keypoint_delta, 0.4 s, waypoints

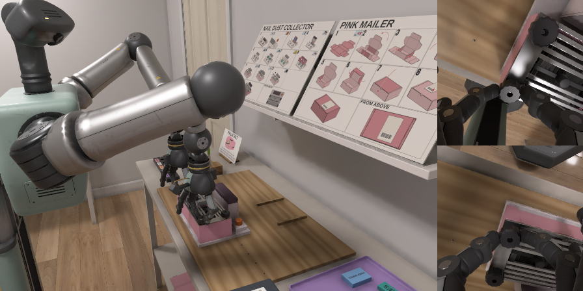R -68 507 857, 0 100 0, -70 0 72, 20, tips 0 -20 145, 23 80 144, 0 18 147, -23 78 145. L -151 507 1056, 0 100 0, 69 0 -72, 21, tips 0 20 145, 23 -85 142, 0 -19 146, -23 -78 145. Base. Camera 614, -1 32 95, 100 4 0

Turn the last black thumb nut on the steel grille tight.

R501499499469500506531500499t500511496i500498500m500483493r500500500 L501499501468501503532500495t500489497i500506502m500515495r500500500
